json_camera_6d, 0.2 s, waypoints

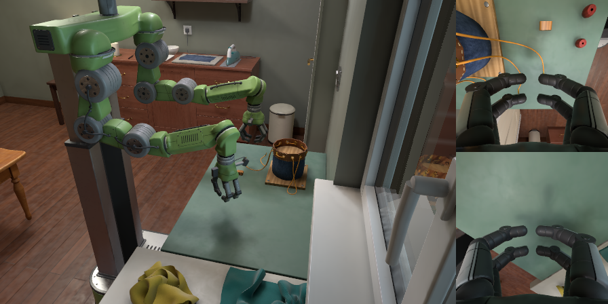R -7 161 1237, 1 87 49, 51 42 -75, 11, tips 19 -14 131, 18 13 130, -18 14 130, -18 -14 130. L 112 -51 1551, 0 87 49, -96 -14 25, 17, tips 18 17 131, 18 -16 130, -18 -16 130, -18 16 130. Base. Camera 1638, 0 -87 -49
{"right": {"position": [-0.007, 0.161, 1.237], "rotation": [0.862, -0.254, 0.440, 0.507, 0.422, -0.751], "gripper": 0.011, "thumb": [0.019, -0.014, 0.131], "index": [0.018, 0.013, 0.130], "middle": [-0.018, 0.014, 0.130], "ring": [-0.018, -0.014, 0.130]}, "left": {"position": [0.112, -0.051, 1.551], "rotation": [-0.283, 0.469, -0.836, -0.959, -0.137, 0.248], "gripper": 0.017, "thumb": [0.018, 0.017, 0.131], "index": [0.018, -0.016, 0.130], "middle": [-0.018, -0.016, 0.130], "ring": [-0.018, 0.016, 0.130]}, "base": [0.000, 0.000, 0.000]}

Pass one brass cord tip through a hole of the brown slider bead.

{"right": {"position": [-0.005, 0.162, 1.238], "rotation": [0.862, -0.252, 0.440, 0.507, 0.422, -0.751], "gripper": 0.012, "thumb": [0.019, -0.015, 0.131], "index": [0.018, 0.013, 0.131], "middle": [-0.018, 0.013, 0.131], "ring": [-0.018, -0.013, 0.131]}, "left": {"position": [0.115, -0.050, 1.552], "rotation": [-0.283, 0.469, -0.837, -0.959, -0.138, 0.248], "gripper": 0.017, "thumb": [0.018, 0.016, 0.131], "index": [0.018, -0.016, 0.131], "middle": [-0.018, -0.016, 0.130], "ring": [-0.018, 0.017, 0.130]}, "base": [0.000, 0.000, 0.000]}
